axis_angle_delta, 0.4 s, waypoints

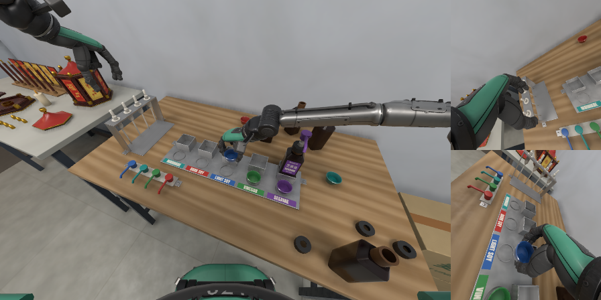R 492 -22 95, 0 0 -100, 63 78 0, 44, tips 15 17 124, 24 75 125, 6 77 126, -10 42 56, -22 42 51. L 578 349 330, -1 0 -100, -98 20 1, 66, tips 15 -6 124, 24 -87 126, 6 -87 126, -10 -41 66, -22 -39 60. Base. Head 0 41. Camera 129 0 517, 68 0 -74, 0 -100 0

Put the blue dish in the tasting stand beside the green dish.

right position: -1.0 1.8 -4.1; rotation: 0.00 -0.14 0.99 3.0; gripper: 2.9; thumb: 0.1 1.1 -0.1; index: -0.1 -0.6 -0.1; middle: 0.0 -0.6 -0.1; ring: 0.0 -0.1 0.1; little: 0.1 0.0 0.0
left position: 0.0 0.0 0.1; thumb: 0.0 0.0 0.0; index: 0.0 0.0 0.0; middle: 0.0 0.0 0.0; ring: 0.0 0.0 0.0; little: 0.0 0.0 0.0
